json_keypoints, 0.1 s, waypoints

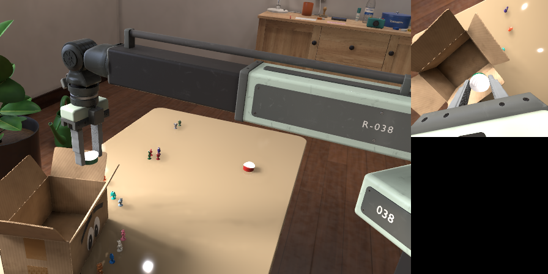R 560 -602 236, -1 0 -100, -82 -57 1, 47. Camera 677 272 710, -41 -81 -43, -90 42 7
{"arm": {"points": [560.7, -602.0, 355.7, 587.3, -583.1, 235.4, 532.5, -621.5, 235.9]}}

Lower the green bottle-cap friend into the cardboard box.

{"arm": {"points": [589.7, -592.7, 355.4, 615.9, -575.3, 235.4, 563.1, -609.9, 235.4]}}
